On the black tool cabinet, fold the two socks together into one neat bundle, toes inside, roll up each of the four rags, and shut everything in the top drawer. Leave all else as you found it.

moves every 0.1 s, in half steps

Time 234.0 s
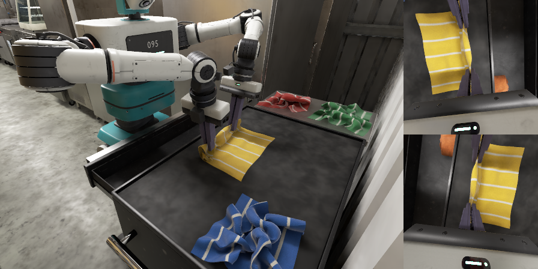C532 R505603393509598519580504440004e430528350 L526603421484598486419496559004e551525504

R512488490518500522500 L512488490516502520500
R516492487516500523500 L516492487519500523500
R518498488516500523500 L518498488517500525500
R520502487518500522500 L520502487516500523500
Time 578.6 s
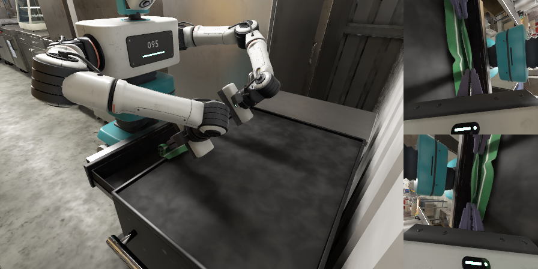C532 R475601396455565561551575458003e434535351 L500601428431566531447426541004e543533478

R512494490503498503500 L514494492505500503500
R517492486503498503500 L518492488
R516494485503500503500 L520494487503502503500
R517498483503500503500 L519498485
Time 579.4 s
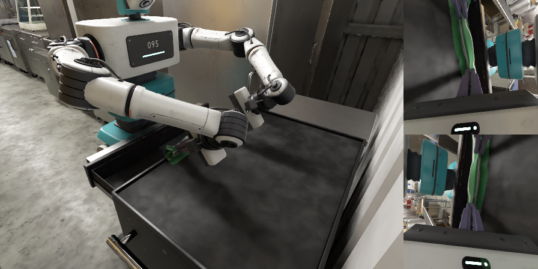C532 R482601389452562563549578461003e442539356 L508601422428561533451422538004e538539469

R517512483 L520512487
R517510483499500498500 L520510487497500497500
R517508483496500495500 L522508485496500495500
R519506482493500495500 L522506485497502493500
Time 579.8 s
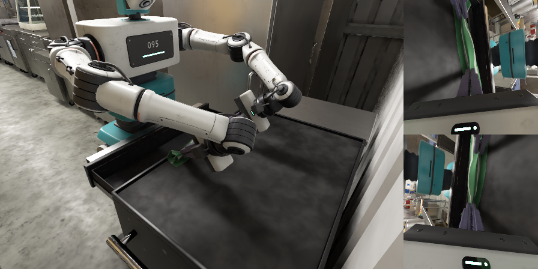C532 R486603386453563563550577460003e447541358 L512603418429563532450423539004e534542465

R519504482493498495500 L522506485497502493500
R516504485496498495500 L518504488498500494500
R511504488496500495500 L514502492497500497500
R507502492
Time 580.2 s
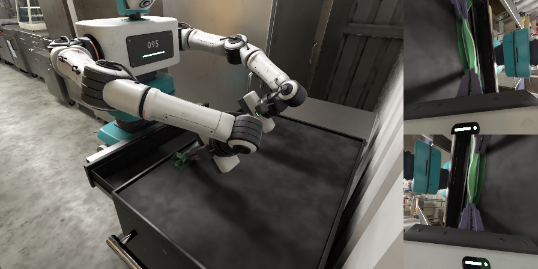C532 R490603384455566561552574458003e449541360 L515603415432566530447426542004e531543462

hold
L503500500
hold
hold
R503502495496500498500 L506502498499500496500
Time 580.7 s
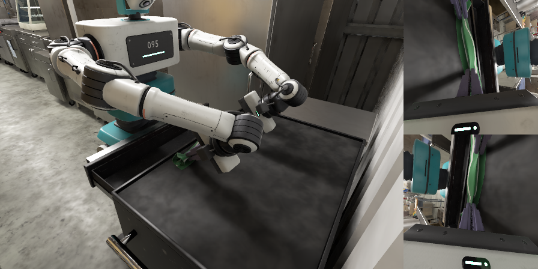C532 R490603383456566561553574458003e449541360 L516603415432566530447426542004e531543462

R508504491495500497500 L512502493498500494500
R510502490493500495500 L515500490495500494500
R511502488494500492510 L515502490495500494500
R513502487492500491504 L511500494497500493500
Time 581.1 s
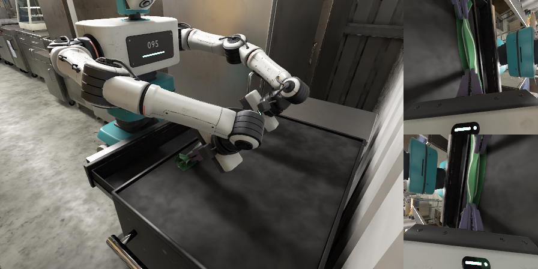C532 R492603382458570558555571455003e449540361 L518603413434570528444430544004e530542461

R511500488492500491512 L506502498
R510496490490498490500e491474495
R511492494490498488507 L500500497499500498500
R512492493489500486500
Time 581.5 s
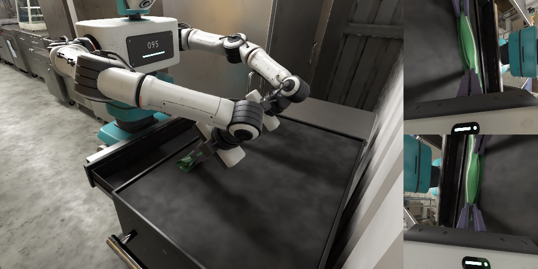C532 R494602380463576553561563452005e447535359 L519604413436572528443431545004e531541461

R512494490487500484516
R516494487486500483500
R519492485484500480500
R516490487484500480500
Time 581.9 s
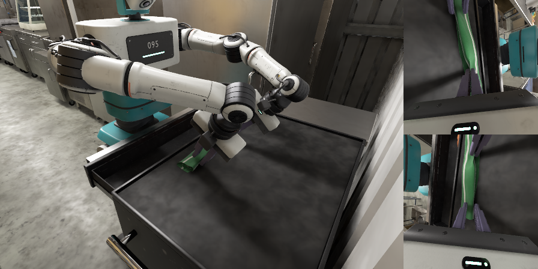C532 R498601377474586544568549445021e442530356 L519604413436572528442432545004e531541461

R509486492484500480505
R506482495484500480500
R505476496485500481504
R502480499485500481500
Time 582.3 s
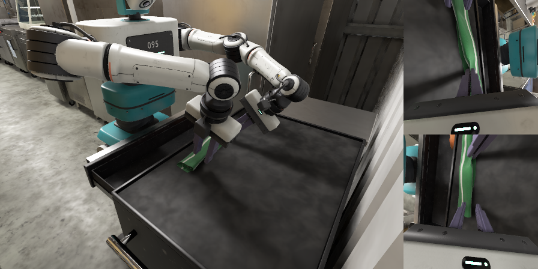C532 R499598376486593534574533441030e433523353 L519603413436572527442432545004e531541461

R497488503487500480505
R488496507486500483500
R480498513486502483504e451476490
R470498524486500483500
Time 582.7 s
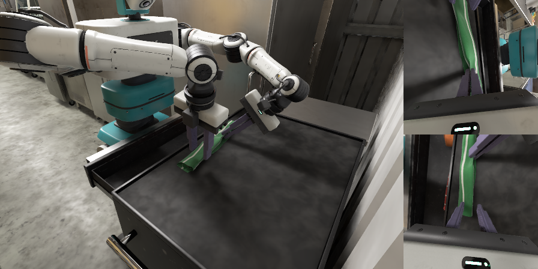C532 R497595377502597522577513438039e423518350 L519603413436572528442432545004e531541461

R463496530487500484503
R466498528490500488500
R475500523492500491500
R486502514
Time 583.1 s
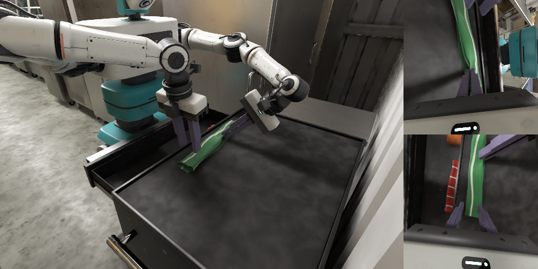C532 R491595382511598514578500437042e412515349 L519603413436572527442432545004e531541461

hold
hold
hold
R501506502
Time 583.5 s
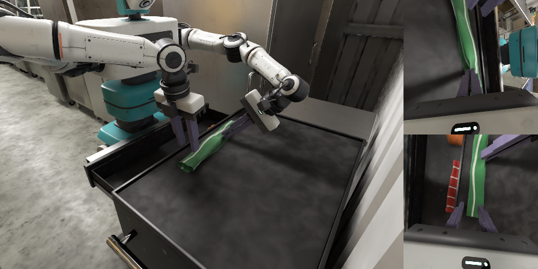C532 R490595384512598514578499437042e412515349 L519604413436572528442432545004e531541461

R504514505499500498500
R507522505
R507526505
R505528503
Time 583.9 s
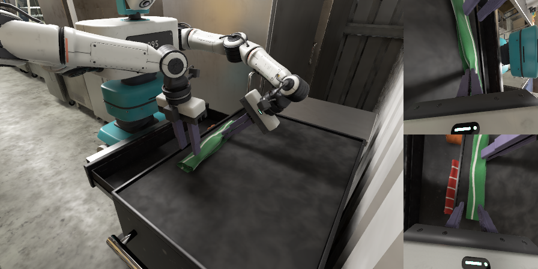C532 R491599385513598513578498437042e414516349 L519604413436572527442432545004e531541461

R501528502
R500526500
R500522500e502502499 L500500500500500500510
R500516500 L500500500499500498504
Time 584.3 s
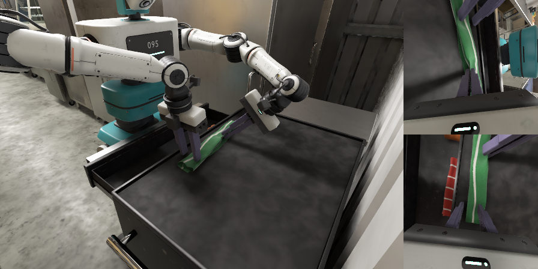C532 R491605385513598513578498437042e415518348 L519603413436572527442432545004e531541461

R500510500 L502498499496500495511
L507496497494500492500
L509494492491500492507
L514492489488500489500
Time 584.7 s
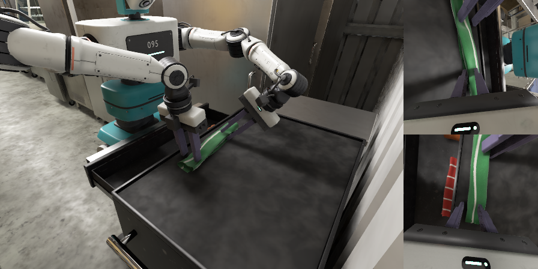C532 R491605385514598513578497437042e415518348 L520602412440576524439437548021e534537465

L516492487487500484500
L517492486485500481500e515456522
L519494485484500480500
L517492489484500480500
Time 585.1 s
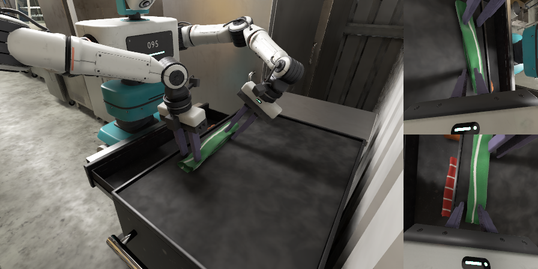C532 R491605385514598513578497437042e415518348 L523601409451586515431452554021e537528470

L513486494484500480505
L510480497485500481500
L509476498485500481509
L507482502485500481500
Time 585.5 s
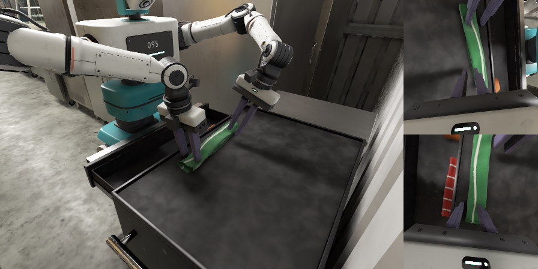C532 R491605385514598513578497437042e415518348 L526597409465594505425469559022e540518478

L503490507485500481513
L494498515486500483500
L483500521486500483504
L474500528486500483500e498454545
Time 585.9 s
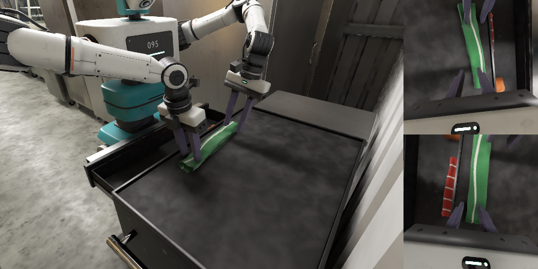C532 R491605385514598513578497437042e415518348 L524596412479598494422487561039e541510488

L466500535487502484503e492452545
L465502533490502488500e492462537
L473502527492500491500e493472526
L486502514e496484514
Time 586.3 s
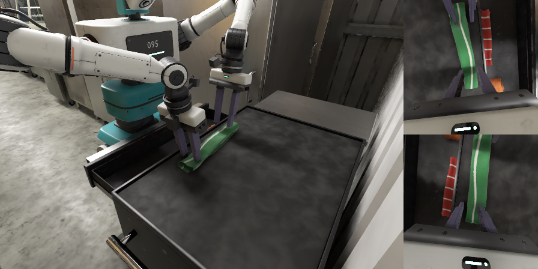C532 R491605385514598513578497437042e415518348 L517596419490598485422501562042e539501496

hold
hold
hold
hold
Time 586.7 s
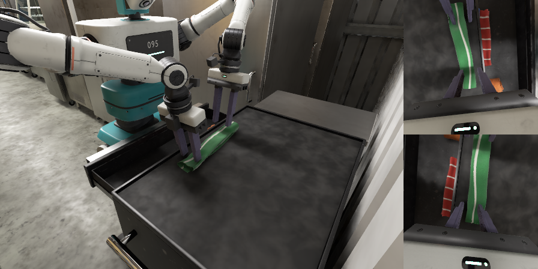C532 R491605385514598513578497437042e415518348 L516596419490598485422501562042e539500497

hold
L502500499
L503500497
hold
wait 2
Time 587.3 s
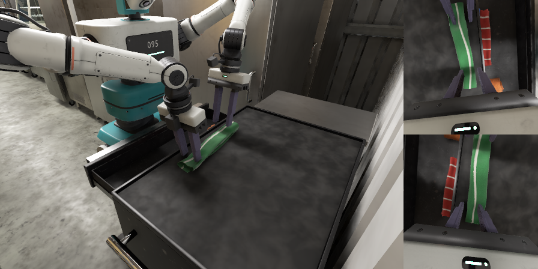C532 R491605385514598513578497437042e415518348 L517596419490598485422501562042e539500496

L501506502
L504512505
L505520506499500498500
L505524506
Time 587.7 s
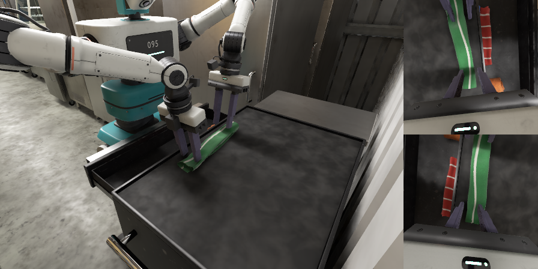C532 R491605385514598513578497437042e415518348 L517599420491598485422502562042e540501497

L504524505
L503524503
L501524502
L500524500
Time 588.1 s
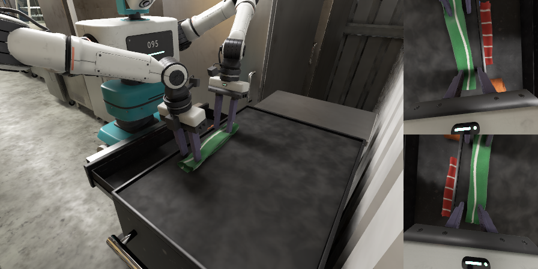C532 R491605385514598513578497437042e415518348 L517604421491598485422502562042e541503496

L502520499
L502514499
L502508499
L500508500
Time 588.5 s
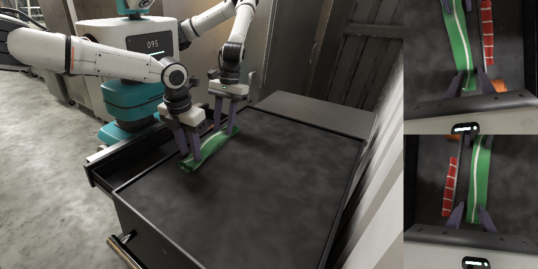C532 R491605385514598513578497437042e415518348 L518606421491598484422503562042e541504495

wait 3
R499504498 L501506502
L501504502
hold
R500502497501500502492 L502504499501500502492
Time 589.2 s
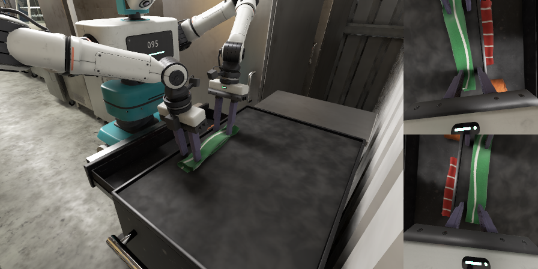C532 R491605385514598513578497437042e415518348 L518606421491598484422503562042e541504496

R503502495 L505504496
R506504495500500500484 L506504495500500500484
R506504495 L509504495
R506502495501500502492 L507504497501500502492
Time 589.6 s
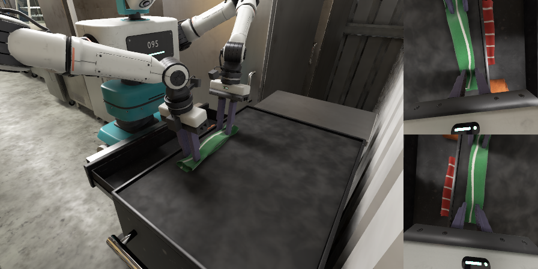C532 R492605384514598513578497437026e416518348 L519605420491598484422503562026e541504495

R506502495 L509504495
R507504492500500500492 L508504494500500500490
R507502492 L508504494
R507504492500500500494 L509506495500500500495
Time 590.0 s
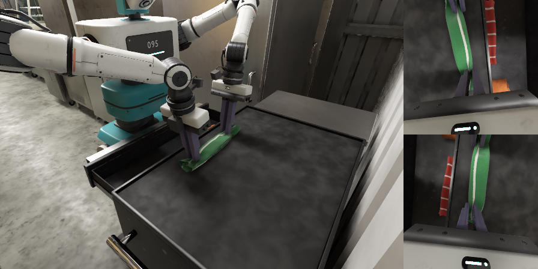C532 R493605383514598513578497437011e416518348 L520605419491598484422503562010e541505495

R508504494500500500494 L509506495501500502495
R506502495 L507506497
R505504496
hold
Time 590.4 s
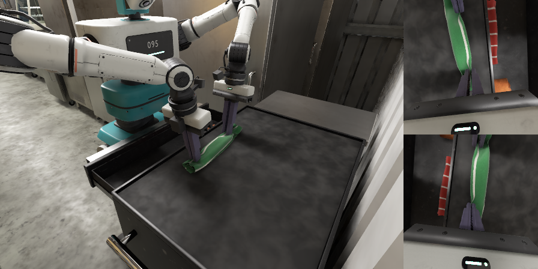C532 R495605382514598513578497438002e417519348 L521605418490598484422502562007e542506495

hold
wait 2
R499504498501500502505
R497504500501500502510
R497500503
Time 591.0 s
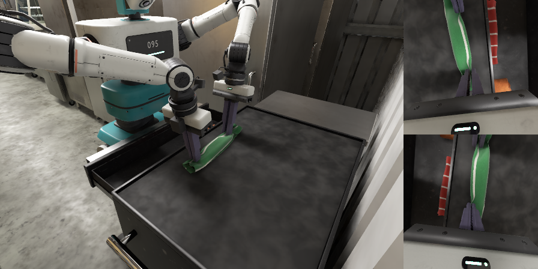C532 R494605382513598513578498438004e417519348 L521605418490598484422502562007e542506495

R497496503500500500519
R498492501
R500488500500500500511
R500482500
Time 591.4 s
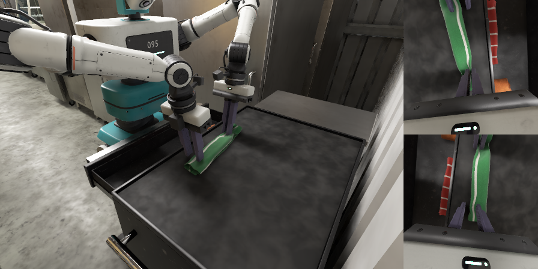C532 R494603382513598513578498438032e416518348 L521605418490598484422502562007e542506495

R503480500500500500513
R506482501
R507484502500500500509
R507490502
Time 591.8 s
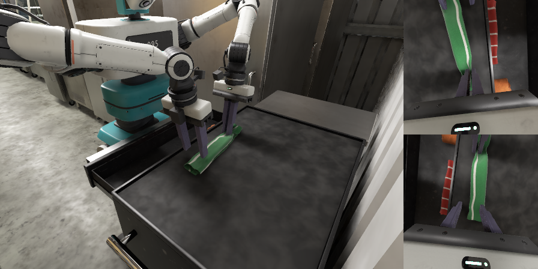C532 R495599383514598513578498438054e416517349 L521605418490598484422502562007e542506495

R507496502
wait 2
R502500499
hold
R502502499
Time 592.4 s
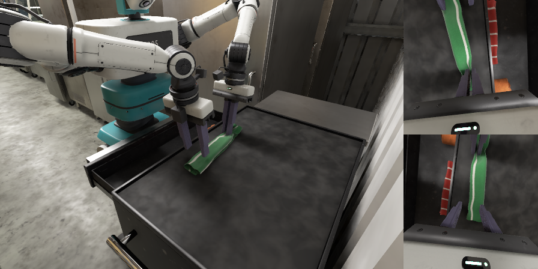C532 R495598383514598513578498438054e417516349 L521605418490598484422502562007e542506495

R506504495500498500500
R509508492500494500497
R511514491500492500500
R509520492500494500500
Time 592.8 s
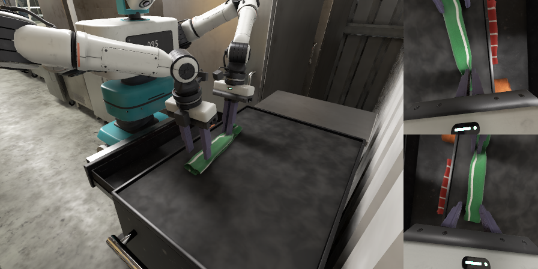C532 R497601381513598514581498441051e419518349 L521605418490598484422502562007e542506495

R506524495500496500500
R502524499
R500522500
R500516500
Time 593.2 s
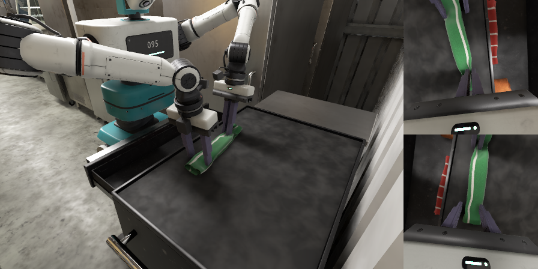C532 R498605381513598514581498442051e420520349 L521605418490598484422502562007e542506495

R502510499
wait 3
R499504498
hold
hold
R500504500501500502494
R503504497
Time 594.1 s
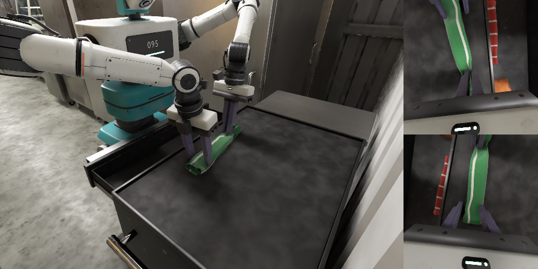C532 R498605381513598514581497442051e420520349 L521605418490598484422502562007e542506495

R503504495501500502487
R505504493
R506504495500500500493
R506504495
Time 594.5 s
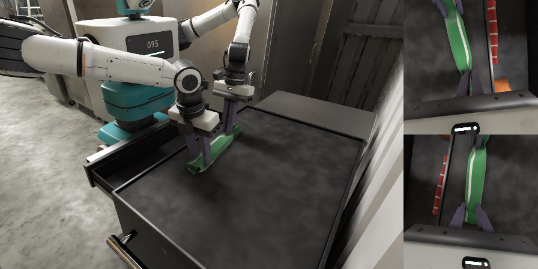C532 R499605380513598514582497442031e421521349 L521605418490598484422502562007e542506495

R506504495501500502493
R506506495
R508506494498500501492
R508506494
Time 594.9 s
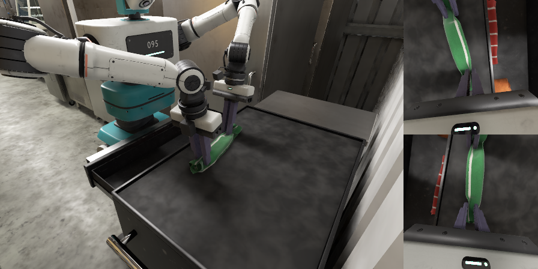C532 R500605379513598514582498442018e422521349 L521605418490598484422502562007e542506495

R506506495500500500492
R508504494
R507508492501502502494
R507506492501502502494
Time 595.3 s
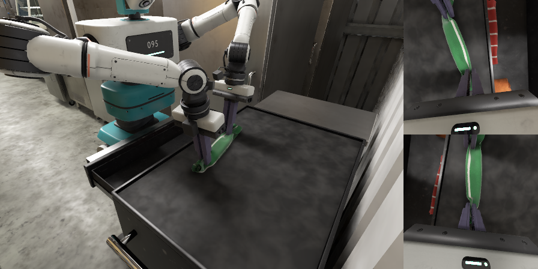C532 R502605379513598514581498442006e423521349 L521605418490598484422502562007e542506495

R504506492
R503506495
R502506496498500501500
hold
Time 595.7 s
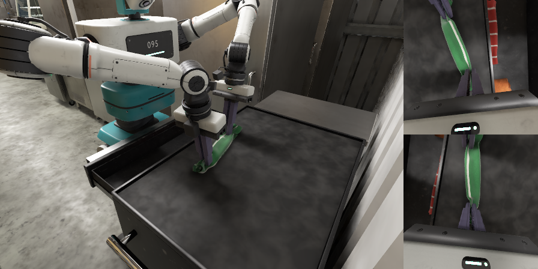C532 R503605378513598515581498442006e423521349 L521605418490598484422502562007e542506495

hold
hold
R491502502 L500502503
R482496509501502502500 L498496504501500502500
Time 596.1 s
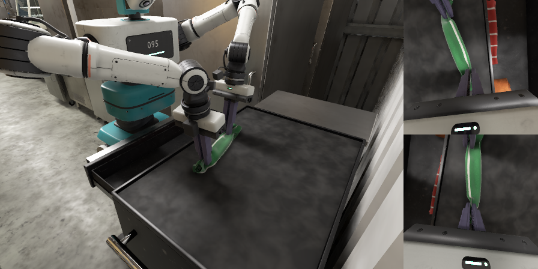C532 R502605379513598514581498442006e423521349 L521605418490598484422502562006e542506495

R473490517501504502500 L493490508503500503500
R465486523500506503490 L488484510503500503500
R463484527501504504500 L485480510
R464482526503504503500 L484480513501500502500
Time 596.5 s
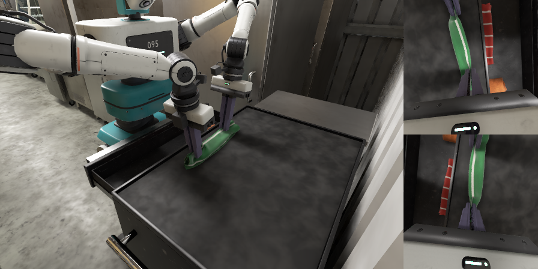C532 R494602384512598515579500439005e418519349 L518601420489598485422500562006e541504496

R464482526 L481480515503500503500
R463482524501502502500 L477482516
R471486521 L478486515
R478490515503500503500 L483490511501500502500
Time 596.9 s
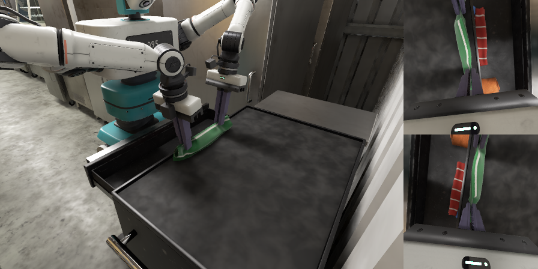C532 R487598389511598515578501438005e413517348 L514598424488598486422499562006e541502499

R489496509 L491494505
L497498503501500502490
R500500500500500500500
L500502500
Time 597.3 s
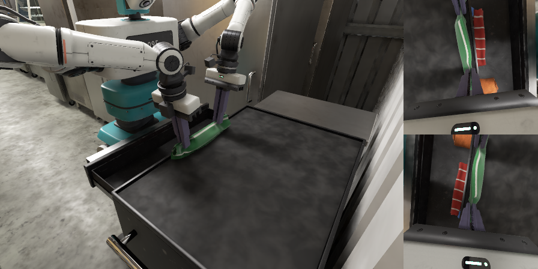C532 R486598389510598516578502438005e412517348 L513597424487598487422498562006e541501500

hold
hold
hold
L500500500
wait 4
L498500501
hold
